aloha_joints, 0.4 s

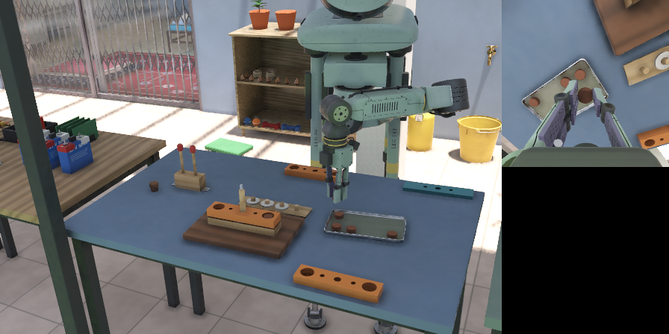R joints -60 110 76 121 -113 -91 -23, 614 -33 112, 0 0 -100, -65 -76 0, 24. Torso joints 590. Base. Camera 1984 62 826, -88 -22 -42, -21 98 -6
[-1.046, 1.914, 1.334, 2.109, -1.980, -1.591, -0.397, 0.20, 0.590, 0.000, 0.000, 0.000]

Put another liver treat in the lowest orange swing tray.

[-0.752, 1.933, 1.284, 1.947, -2.016, -1.689, -0.405, 0.18, 0.589, 0.000, 0.000, 0.000]
